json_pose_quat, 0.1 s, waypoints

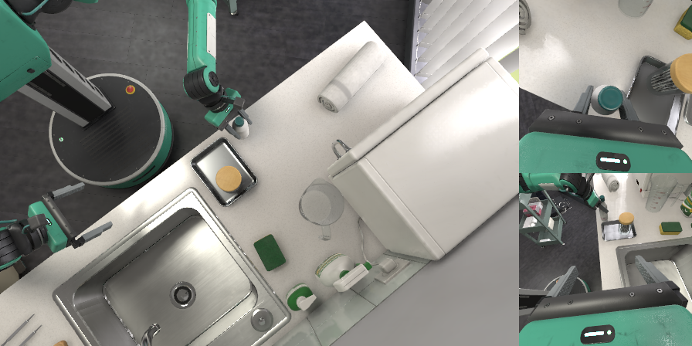R 566 17 266, 2 75 -66, 100 2 5, 110. L 587 442 72, 57 16 -80, 27 -96 0, 46. Camera 847 305 1162, -11 9 -99, 62 79 0
{"right": {"position": [0.566, 0.017, 0.266], "rotation": [0.277, -0.631, -0.657, -0.307], "gripper": 0.110}, "left": {"position": [0.587, 0.442, 0.072], "rotation": [0.041, -0.941, -0.129, -0.311], "gripper": 0.046}}

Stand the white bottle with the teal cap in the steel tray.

{"right": {"rotation": [0.277, -0.630, -0.657, -0.308]}, "left": {"position": [0.588, 0.443, 0.084], "rotation": [0.039, -0.942, -0.129, -0.309], "gripper": 0.043}}
